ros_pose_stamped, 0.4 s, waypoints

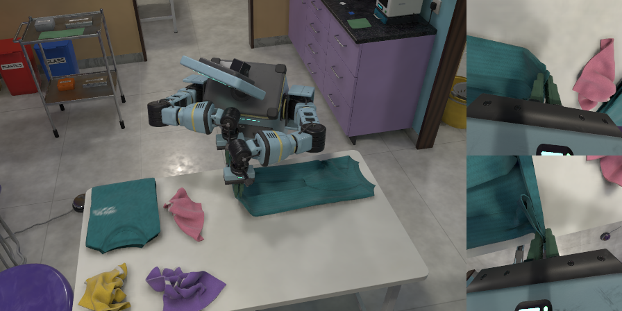R 420 9 926, 3 -6 -100, 41 -91 7, 8. L 599 96 922, 3 -6 -100, 43 -90 7, 6. Base. Camera 1771 465 2172, -72 -23 -65, -27 96 -5
right_pose: {position: {x: 0.4196, y: 0.0092, z: 0.9258}, orientation: {x: 0.976, y: 0.213, z: 0.009, w: 0.034}}
right_gripper: {position: 0.0076}
left_pose: {position: {x: 0.5995, y: 0.0956, z: 0.9224}, orientation: {x: 0.975, y: 0.218, z: 0.008, w: 0.034}}
left_gripper: {position: 0.0062}
base: {forward: 0.0000, left: 0.0000, turn_left: 0.000}

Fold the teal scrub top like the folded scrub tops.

right_pose: {position: {x: 0.4058, y: 0.0385, z: 0.9658}, orientation: {x: 0.975, y: 0.213, z: 0.013, w: 0.059}}
right_gripper: {position: 0.0071}
left_pose: {position: {x: 0.5860, y: 0.1254, z: 0.9616}, orientation: {x: 0.974, y: 0.218, z: 0.012, w: 0.058}}
left_gripper: {position: 0.0073}
base: {forward: 0.0000, left: 0.0001, turn_left: 0.000}
